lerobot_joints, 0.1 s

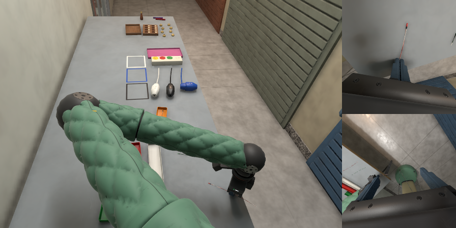R joints 101 28 -83 112 -76 97 -95, 641 31 371, 0 0 -100, 0 -100 0, 110. L joints 75 67 -100 137 68 -79 -17, 492 272 12, 0 0 -100, 100 0 0, 1. Torso joints 698. Camera 34 334 751, 66 29 -69, 45 -89 5
{"right_j1.pos": 101.5, "right_j2.pos": 27.7, "right_j3.pos": -83.1, "right_j4.pos": 111.7, "right_j5.pos": -76.3, "right_j6.pos": 97.4, "right_j7.pos": -94.5, "right_grip.pos": 100, "left_j1.pos": 74.8, "left_j2.pos": 66.7, "left_j3.pos": -99.6, "left_j4.pos": 136.9, "left_j5.pos": 67.9, "left_j6.pos": -78.6, "left_j7.pos": -17.3, "left_grip.pos": 0, "t1.pos": 698.5}

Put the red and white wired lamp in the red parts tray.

{"right_j1.pos": 101.5, "right_j2.pos": 27.7, "right_j3.pos": -83.1, "right_j4.pos": 111.8, "right_j5.pos": -76.3, "right_j6.pos": 97.4, "right_j7.pos": -94.5, "right_grip.pos": 100, "left_j1.pos": 75.8, "left_j2.pos": 67.1, "left_j3.pos": -98.5, "left_j4.pos": 137.8, "left_j5.pos": 69.6, "left_j6.pos": -79.6, "left_j7.pos": -17.4, "left_grip.pos": 3, "t1.pos": 698.5}
